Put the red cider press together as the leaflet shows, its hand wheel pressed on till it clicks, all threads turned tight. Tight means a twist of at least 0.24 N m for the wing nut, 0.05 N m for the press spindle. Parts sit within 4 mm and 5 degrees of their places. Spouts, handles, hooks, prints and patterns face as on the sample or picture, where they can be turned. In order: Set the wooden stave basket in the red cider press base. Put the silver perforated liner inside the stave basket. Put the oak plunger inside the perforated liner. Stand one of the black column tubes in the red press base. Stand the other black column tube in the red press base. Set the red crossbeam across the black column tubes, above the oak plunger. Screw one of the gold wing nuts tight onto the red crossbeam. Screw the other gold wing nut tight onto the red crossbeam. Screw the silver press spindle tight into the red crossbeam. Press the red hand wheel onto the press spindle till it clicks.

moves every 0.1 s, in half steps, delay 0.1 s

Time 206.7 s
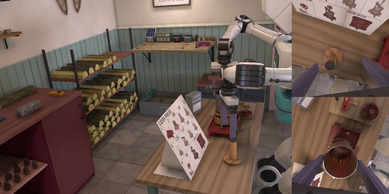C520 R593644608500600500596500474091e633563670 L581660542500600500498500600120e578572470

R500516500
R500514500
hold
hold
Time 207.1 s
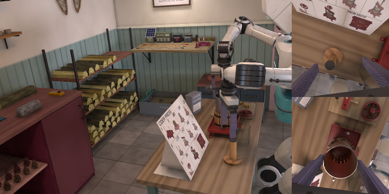C520 R593647608500600499596500474091e633565671 L581660542500600500498500600120e578572470

hold
R500510500
R500524500
R502546500
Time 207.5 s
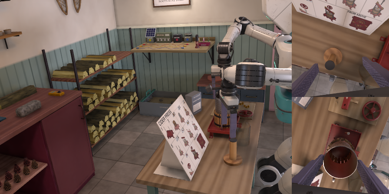C520 R593649608500600500596500474091e633565671 L581660542500600500498500600120e578572470

R502562500
R500562500
R500552500e487518493
R500538500
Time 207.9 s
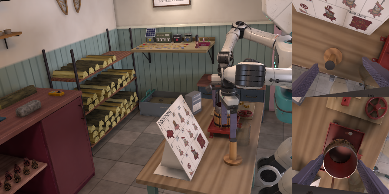C520 R593662608500600499596500474091e630571671 L581660542500600500498500600120e578572470

R500524500
R500510500
hold
hold
R500502500500500500513
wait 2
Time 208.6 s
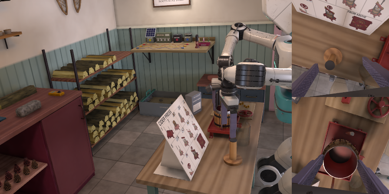C520 R593666608500600499596500474091e628573670 L581660542500600500498500600120e578572470

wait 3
R500500500
hold
hold
R502490502 L504498493500500500460
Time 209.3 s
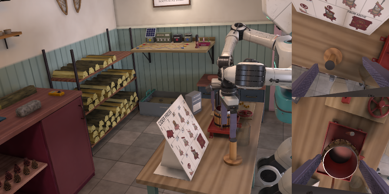C520 R593666608500600499596500474104e628573670 L581660542500600500498500600120e578572470

R501476506 L506496481500500500460
R502456519 L511494467500500500460
R505446536 L514494460
R507458567 L513502466500500500460
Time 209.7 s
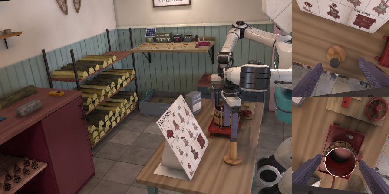C520 R594661610500600499596500474104e631571672 L582659538500600500498500600099e580573466

R512478594 L508510479500500500473
R513492607 L504508493
R513500609e576510548
R513502609
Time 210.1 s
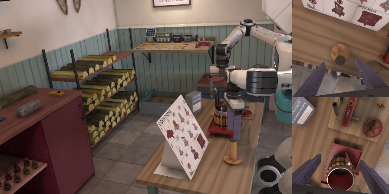C520 R596655631500600499596500474104e645571683 L584660534500600500498500600080e583575460

R513502609
R515504609
R514504605
R512508594
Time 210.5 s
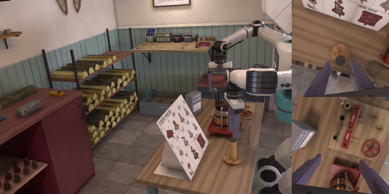C520 R599655655500600499596500474104e662575691 L584660533500600500498500600053e583575460

R509512577
R507512555e522504504
R503508533
R501504515
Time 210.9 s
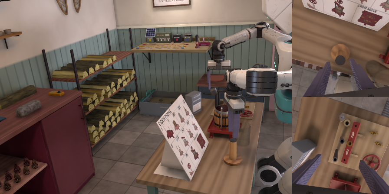C520 R601658669500600499596500474104e671578694 L584660534500600500498500600053e583575460

hold
hold
hold
hold
L500510498
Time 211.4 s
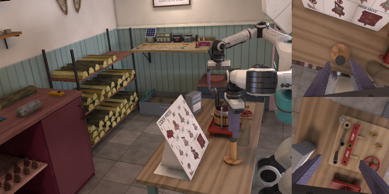C520 R601658670500600499596500474104e672578694 L584660533500600500498500600053e583575461

L500520498
L500532498
L500542500
L500548500
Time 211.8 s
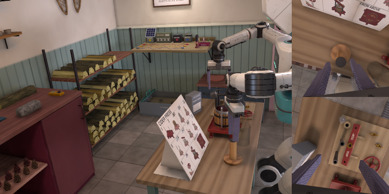C520 R601658670500600499596500474104e672578694 L584666533500600500498500600053e582577461

L500546500e490514510
L500534500500500500500
R500500500 L500522500
L500512500
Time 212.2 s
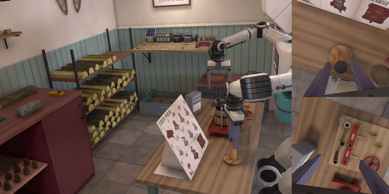C520 R601658670500600499596500474104e672578694 L584674533500600500498500600053e580580463

hold
hold
L500498500500500500467
hold
hold
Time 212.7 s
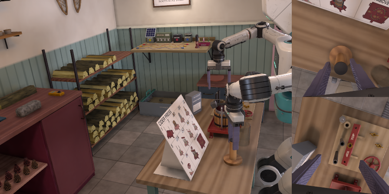C520 R601658670500600499596500474104e671578694 L584675533500600500498500600053e580581463

hold
hold
hold
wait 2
L500490502
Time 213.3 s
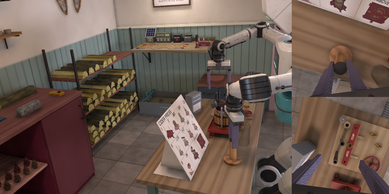C520 R601658670500600499596500474104e671578694 L584675533500600500498500600031e580581463

L501478506
L501458515
L503438525
L504424540
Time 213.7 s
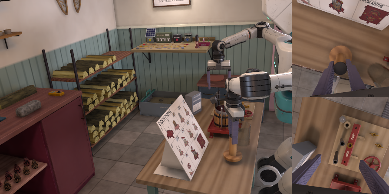C520 R601658670500600499596500474104e671578694 L585669535500600500498500600031e580579464

L504416552e490452541
L506416560e489446553
L507418565e490450557
L508424571e493450566
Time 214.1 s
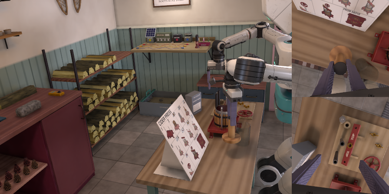C520 R601658670500600499596500474104e671578694 L586651547500600499498501600031e578569473

L509430575
L510438584
L511446588
L512456594
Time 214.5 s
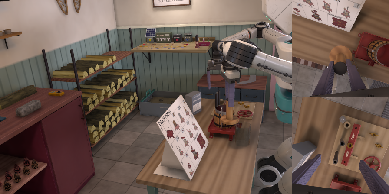C520 R601658670500600499596500474104e671578694 L588636564500600499498501600031e576559488

L511464596e506476593
L510476600e509482596
L512488602e511494598
L512504602e513506598
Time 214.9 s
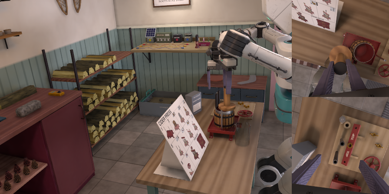C520 R601658670500600499596500474104e671578694 L590630582500600499498501600031e577554509

L511516596e516514593
L508532579e513520576
L507540558
L503534535
